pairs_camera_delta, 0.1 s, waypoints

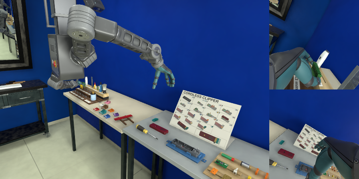R 156 -23 943, -3 95 30, 83 -14 54, 96, tips 15 -12 123, 21 106 124, 4 106 125, -13 107 122. L -627 -70 2013, 61 20 77, 68 37 -64, 27, tips 15 -18 124, 15 -76 125, 6 -45 62, -11 -43 56. Base. Camera 1534, 3 -95 -30

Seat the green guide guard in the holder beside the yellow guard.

R: position x=+0 y=+0 z=+0 | L: position x=-3 y=+9 z=+10 rotation rx=+0.1 ry=-0.3 rz=-0.5 grip=-15 thumb thumb_x=+1 thumb_y=-13 thumb_z=-2 index index_x=+2 index_y=+13 index_z=-2 middle middle_x=+0 middle_y=+0 middle_z=+0 ring ring_x=+0 ring_y=+0 ring_z=+0 | base forward=+0 left=+0 turn_left=+0.0
